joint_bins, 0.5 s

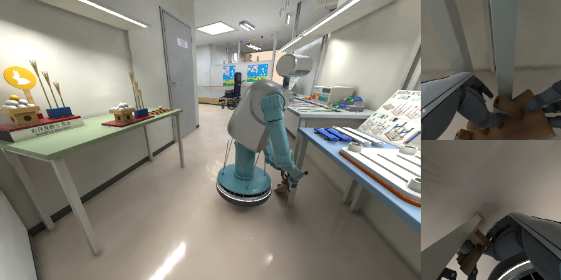R joints 46 6 -82 53 -130 36 -64, 356 61 250, -29 82 -49, 22 -44 -87, 7, tips 15 37 124, 22 59 125, 4 59 125. L joints 3 8 -37 62 83 39 -7, 342 141 241, 41 -39 -83, -71 -70 -2, 26, tips 15 -18 124, 15 -75 126, 7 -43 74. Torso joints 19. Base. Camera 286 -1111 1036, -45 82 -37, 88 47 -1

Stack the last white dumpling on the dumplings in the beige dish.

128 128 128 128 128 128 128 0 128 128 128 128 128 128 128 128 128 139 123 124 107 121 130 142 69 128 128 128 128 128 128 128 128 128 128 128 128 128
